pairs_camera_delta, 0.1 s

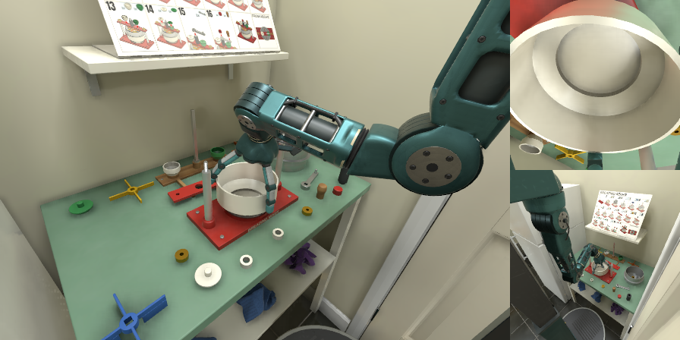R -18 37 607, -21 78 59, -40 48 -78, 148, tips 0 -91 148, 78 45 150, -80 46 148. Base. Camera 1237, 6 -84 -53

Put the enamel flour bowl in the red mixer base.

position x=+1 y=-26 z=-16 rotation rx=-0.1 ry=+0.0 rz=-0.1 thumb thumb_x=+0 thumb_y=-9 thumb_z=-6 index index_x=+10 index_y=+6 index_z=-8 middle middle_x=-7 middle_y=+4 middle_z=-6 | base forward=+0 left=+0 turn_left=+0.0
